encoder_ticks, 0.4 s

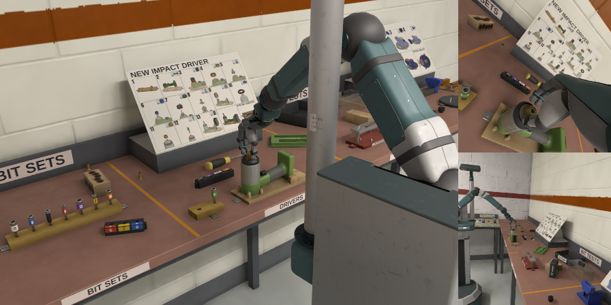R joints -78 36 93 13 1, 182 637 148, -1 3 -100, 23 97 2, 33, tips 14 22 124, 21 70 126, 4 70 125. Torso joints 755. Base. Camera -654 -287 690, 58 71 -40, 76 -65 -4
1163,2454,3102,2200,2064,33,14,22,124,21,70,126,4,70,125,755,0,0,2048

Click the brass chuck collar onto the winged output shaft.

1162,2447,3105,2199,2063,37,15,17,124,21,70,126,4,70,125,755,0,0,2048
